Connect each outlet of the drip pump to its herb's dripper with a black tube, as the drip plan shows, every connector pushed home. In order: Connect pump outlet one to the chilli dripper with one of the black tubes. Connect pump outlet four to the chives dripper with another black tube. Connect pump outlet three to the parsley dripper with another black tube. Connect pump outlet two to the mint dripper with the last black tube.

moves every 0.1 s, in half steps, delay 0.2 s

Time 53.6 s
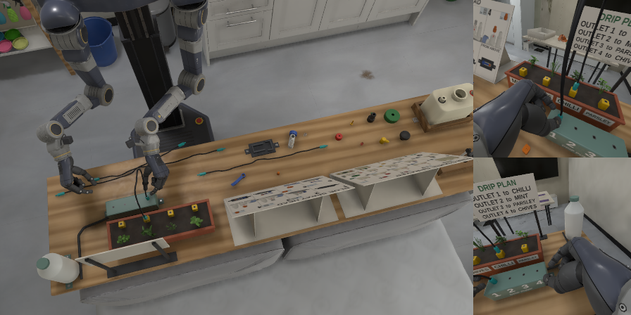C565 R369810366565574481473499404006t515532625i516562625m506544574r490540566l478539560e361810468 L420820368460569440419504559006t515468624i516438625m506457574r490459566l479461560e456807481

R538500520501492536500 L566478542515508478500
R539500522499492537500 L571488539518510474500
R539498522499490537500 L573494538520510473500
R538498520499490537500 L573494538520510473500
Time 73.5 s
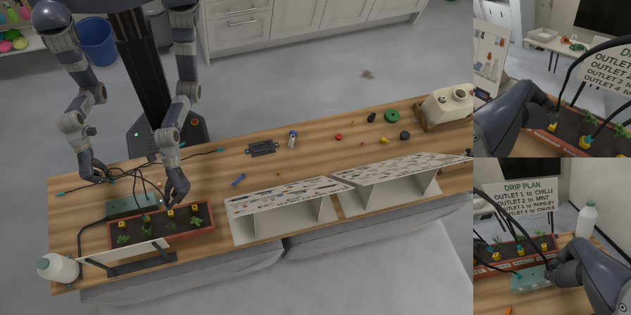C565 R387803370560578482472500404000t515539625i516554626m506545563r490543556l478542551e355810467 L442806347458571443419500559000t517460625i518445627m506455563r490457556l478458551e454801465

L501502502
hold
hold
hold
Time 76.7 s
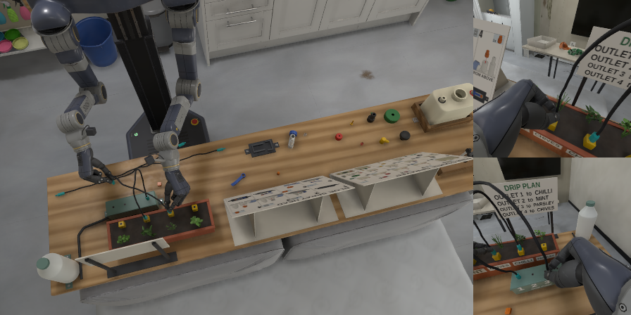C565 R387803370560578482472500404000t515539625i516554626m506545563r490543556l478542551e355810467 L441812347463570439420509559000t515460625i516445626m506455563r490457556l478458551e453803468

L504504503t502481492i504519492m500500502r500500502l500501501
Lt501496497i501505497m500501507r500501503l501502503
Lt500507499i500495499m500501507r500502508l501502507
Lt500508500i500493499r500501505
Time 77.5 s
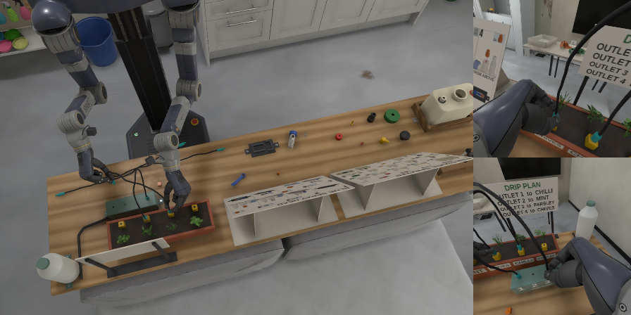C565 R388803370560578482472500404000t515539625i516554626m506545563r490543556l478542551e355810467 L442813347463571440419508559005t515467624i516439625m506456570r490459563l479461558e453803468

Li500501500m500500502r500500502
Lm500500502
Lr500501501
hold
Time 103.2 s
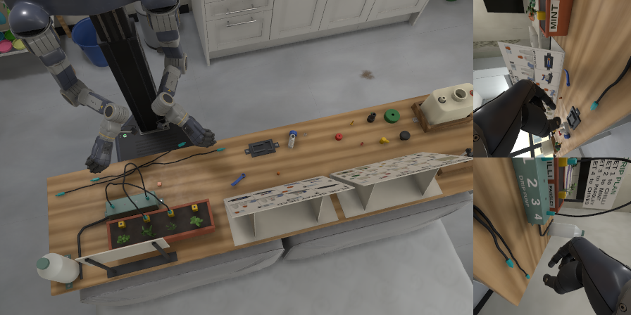C565 R363820389425563479527500404006t515532624i516562625m506544574r490540566l478539560e336811469 L478820419575563522472500596007t515469624i516438625m507456574r490460566l479461559e437810507

R501542502 L501542502
R499526503 L499526503
R499512503 L499512503
hold
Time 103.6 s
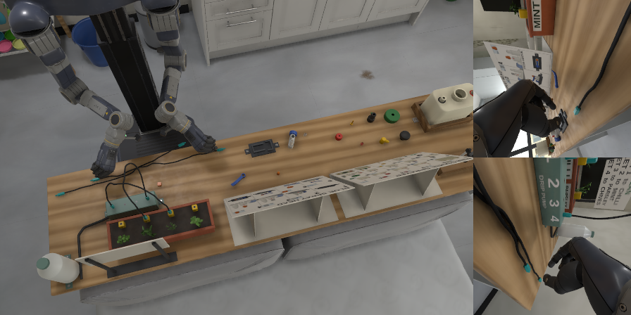C565 R364832389425563480526500403006t515532624i516562625m506544574r490540566l478539560e334811471 L478832419575563522472500596007t515469624i516438625m507456574r490460566l479461559e436810510

hold
R499516503 L498516501
R497534504 L498534501
R496546505500498500500 L498546501
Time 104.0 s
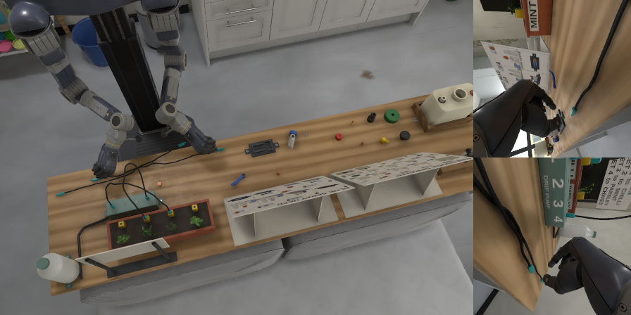C565 R364833389425563480526500403006t515532624i516562625m506544574r490540566l478539560e334811472 L478833419575563522472500596007t515469624i516438625m507456574r490460566l479461559e436810511

R497550504 L498550501
R499536503 L498536501
R499518503 L498520501
R499508503
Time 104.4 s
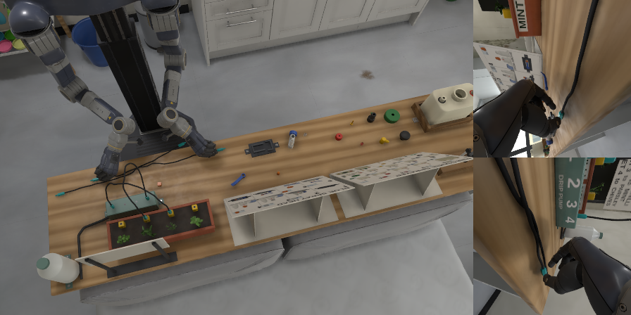C565 R363843389425563479527500404006t515532624i516562625m506544574r490540566l478539560e333811473 L478843419575563522472500596007t515469624i516438625m507456574r490460566l479461559e436809511

R499502503
Ri500501500
Rt500505500i500497500 Lt500497500i500503500
Ri500496500 Lt500496500i500504500
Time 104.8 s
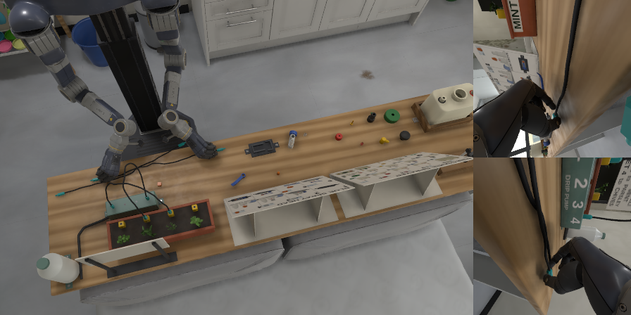C565 R363845390425563479527500404006t515532624i516562625m506544574r490540566l478539560e333811474 L478845419575563521472500596007t515469624i516438625m507456574r490460566l479461559e436809511

Rt501506500
Rt501505500i501495500 Lt501496500i501505500
Rt501505500i501494500 Lt500497500i501506500
Rt500505500i501493500 Lt500497501i501507500
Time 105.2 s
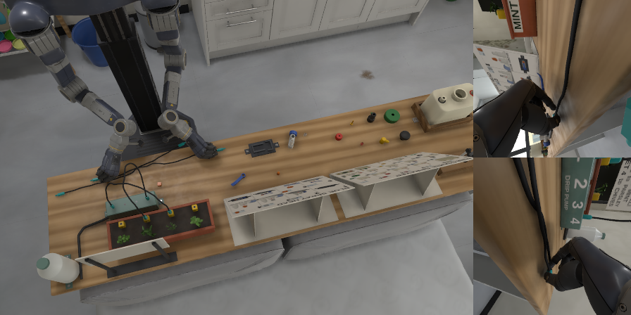C565 R363845389425563479527499404001t515537625i515560626m506544574r490540566l478539560e333811474 L478845419575563521472500596002t515465624i515439626m507456574r490460566l479461559e436809511

Rt500505500i501492499 Lt500497500i501508499
Rt500506499i502491498 Lt500496500i501509498
Rt500506499i502490497 Lt500495500i501509498
R497502504502500499500t500506499 Lt500495500
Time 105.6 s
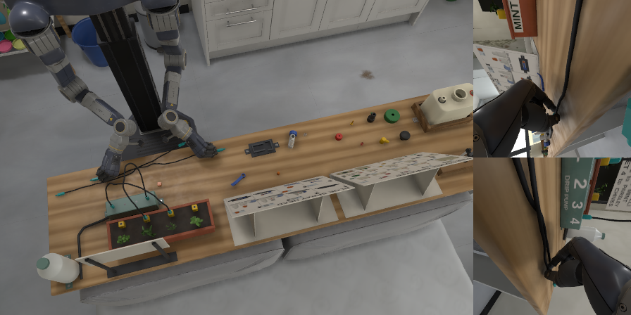C565 R363845389425563479527499404000t515540625i516558627m506544574r490540566l478539560e333811474 L478845419575563521472500596000t515462625i516443627m507456574r490460566l479461559e436809511

Rt500505498 Lt500493500i501509498
Rt501512495i503483494m500500498r500500498l501500498 Lt500494498
Rt502519492i504476491m500500497r500500497 Lt501486495i503516495m500500498r500500498l500500498
Rt502521491i504475490m500500497l501500497 Lt502478492i505525490m500500497r500500497
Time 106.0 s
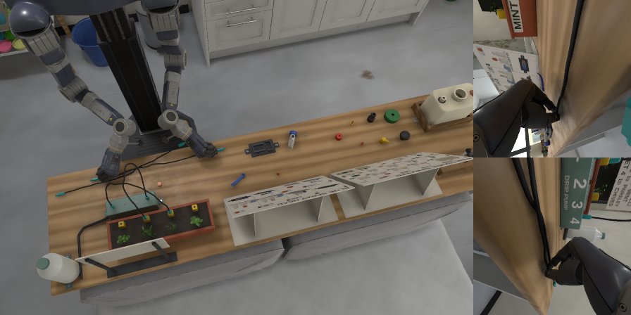C565 R363845389425563479527499404000t515542625i516558627m506544574r490540566l478539560e333811474 L478845419575563521472500596000t515460626i516444627m507456574r490460566l479461559e436809511

Rm500500497r500500497 Lt502475491i505526489m500500497l501500497
R499498503m500500497r500500497l500500498 L499496503m500500497r500500497
R500490504m500500497r500500497l500500498 L499486503m500500497r500500497l501499498
R500468504m500500497r500500497l500500498 L500464504t502479493i504524491m500500497l500500498
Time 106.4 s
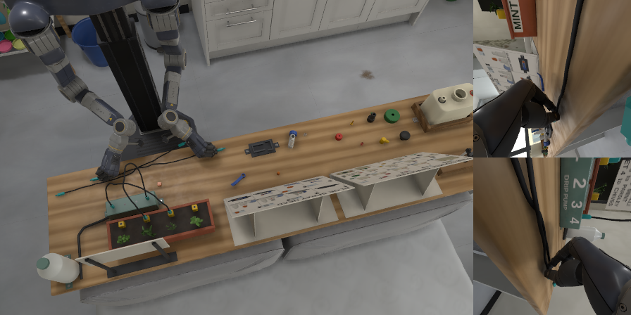C565 R363845389425563479527499404000t516541625i517556627m506544570r490540562l479539556e333811474 L478845419575563521472500596000t515459626i516444627m507456571r490460563l479461557e436809511

R499444507t500519493i502479492m500500497l501501498 L497444506t501485495i503518494m500500497r500500497l500500498
R501424511t500513496i501485495m500500497r500501497l500501498 L493426508t501487496i503516495m500500497l500500498
R503418514t500511496i501487495m500500497l500501498 L491418509m500500497r500499497l500499498
R502434512l500501498 L491434509m500500497l500499498
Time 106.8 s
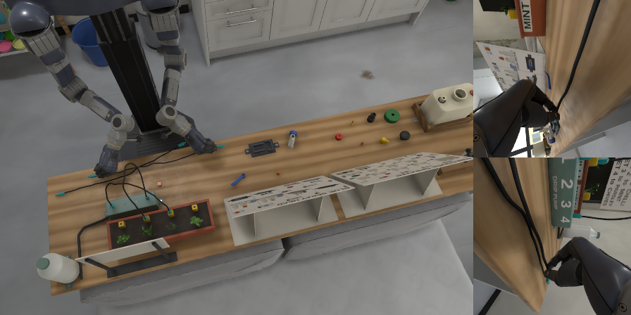C565 R363836390425563479527500404000t516540625i516556627m507544566r490540559l479540554e333811474 L477836420575563522472500596000t515459626i516445627m507456567r490460560l479460554e436809512

R502454508t500513495i502485494m500501498r499501498 L494456506
R502476504t500511497i502486496l500501499 L496476502m500499498r499499499l500499499
Rr500501499 Ll500499499
Rr500502499
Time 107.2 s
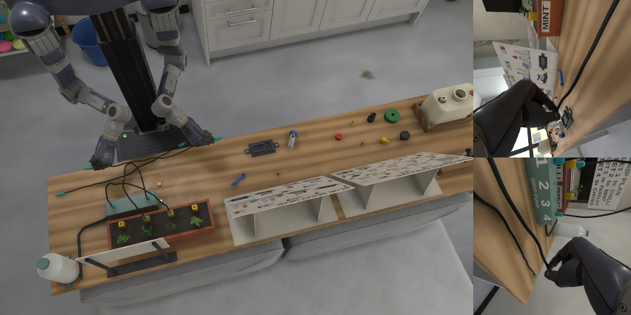C565 R364823392426563479527500404000t515541625i516557627m507545563r490541557l479541552e334811472 L476823421575563521472500596000t516460626i518445627m507456564r490459557l479459552e436810510

L499500503r500499499
Ri502487496
Rt500513496 Lr500499499
hold
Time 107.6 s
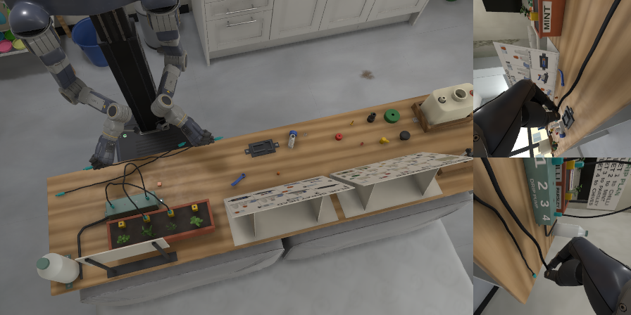C565 R364823392425563479527500404000t515540626i516555627m507545563r490543556l478542551e334811471 L476823421575563522472500596000t516460626i518445627m507455563r490458557l478458551e436810510

hold
hold
hold
hold
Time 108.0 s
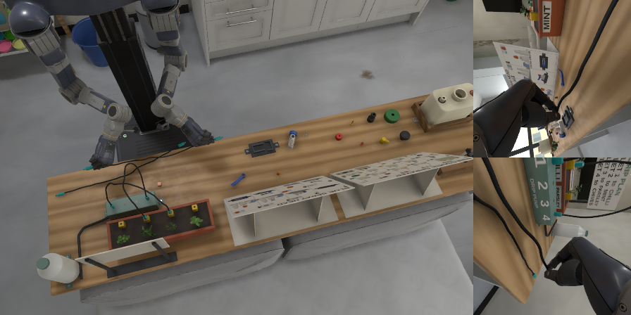C565 R364823392425563479527500404000t515540626i516555627m507545563r490543556l478542551e334811471 L476823421575563522472500596000t516460626i518445627m507455563r490458556l478458551e436810510

hold
hold
R496496497500500496500 L497496499497500504500
R493492495501502490500 L494494494495498507500
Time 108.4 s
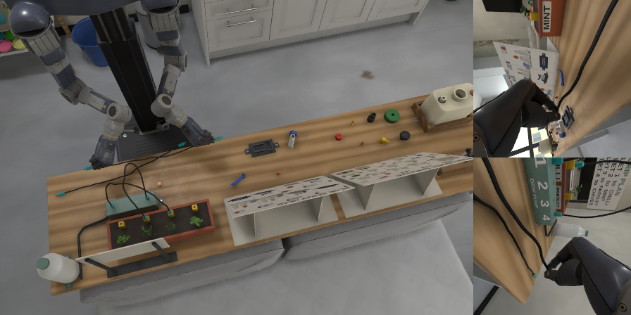C565 R364823392425563479527500404000t515540626i516555627m507545563r490543556l478542551e334811471 L476823421575563522472500596000t516460626i518445627m507455563r490458556l478458551e436810510

R490488490502502483500 L490488490491496514500
R486484483503502476500 L487484484488496520500
R481480478504504470500 L484482479486494524500
R480478475507504467500 L481480478484492529500
